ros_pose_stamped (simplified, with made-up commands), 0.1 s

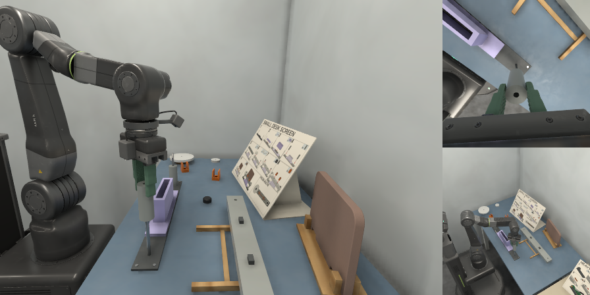R 369 -167 183, 0 0 -100, 71 -70 0, 32. Base. Camera 507 -652 405, 6 97 -25, 100 -6 3
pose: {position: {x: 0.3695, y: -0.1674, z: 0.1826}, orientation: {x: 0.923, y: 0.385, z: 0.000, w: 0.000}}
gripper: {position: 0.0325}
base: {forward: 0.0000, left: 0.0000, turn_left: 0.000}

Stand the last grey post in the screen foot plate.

pose: {position: {x: 0.3693, y: -0.1675, z: 0.1513}, orientation: {x: 0.923, y: 0.385, z: 0.000, w: 0.001}}
gripper: {position: 0.0000}
base: {forward: 0.0002, left: 0.0002, turn_left: 0.000}
